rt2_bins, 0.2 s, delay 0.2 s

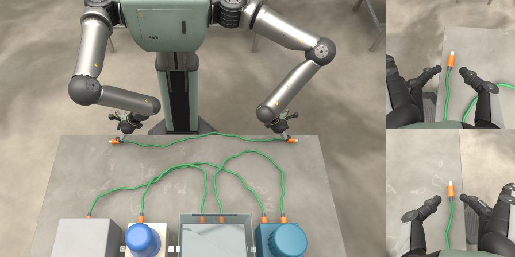R 323 -257 105, -3 -60 -80, -100 -3 5, 37, tips 0 -28 145, 23 100 132, 0 26 147, -23 103 129. L 314 529 105, -6 60 -80, 100 2 -6, 35, tips 0 27 145, 23 -103 129, 0 -26 147, -23 -99 132. Base. Camera 988 114 1286, -50 -2 -86, -1 100 -1

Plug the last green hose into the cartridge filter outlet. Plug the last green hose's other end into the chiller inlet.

0 127 121 106 128 128 126 180 128 128 128 128 128 128 128 128 128 128 128 128 126 135 107 128 127 116 182 128 128 128 128 128 128 128 128 128 128 128 128 128 128 128
